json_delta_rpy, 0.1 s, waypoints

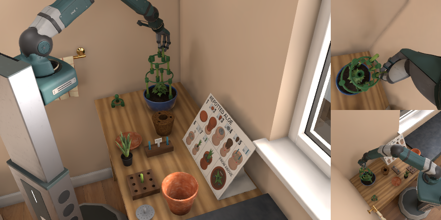R 734 -77 382, -14 -1 -99, 99 -9 -13, 4, tips 16 36 124, 21 54 125, 4 55 125. Base. Camera -568 -1023 1164, 65 47 -60, 57 -82 -3

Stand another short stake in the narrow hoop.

{"arm": {"position": {"x": 0.4, "y": -0.2, "z": 0.7}, "rotation": {"roll": 0.2, "pitch": -0.6, "yaw": -0.6}, "grip": 0.00, "thumb": {"thumb_x": 0.0, "thumb_y": 0.5, "thumb_z": -0.5}, "index": {"index_x": 0.0, "index_y": -0.5, "index_z": 0.5}, "middle": {"middle_x": 0.0, "middle_y": -1.5, "middle_z": -0.5}}}
